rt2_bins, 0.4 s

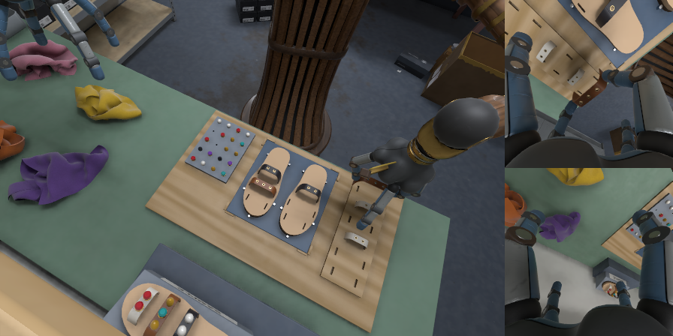R 555 -608 350, 28 1 -96, 47 87 14, 195, tips 0 -110 179, 109 0 179, 0 109 179, -109 0 179. L 668 158 153, -1 0 -100, -34 -94 1, 77, tips 0 47 179, 127 0 171, 0 -49 178, -127 0 171. Camera 945 -174 743, -42 0 -91, -13 99 6

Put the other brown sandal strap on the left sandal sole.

0 128 128 128 128 128 128 0 128 128 128 128 128 128 128 128 128 128 128 128 151 65 128 128 128 128 174 128 128 128 128 128 128 128 128 128 128 128 128
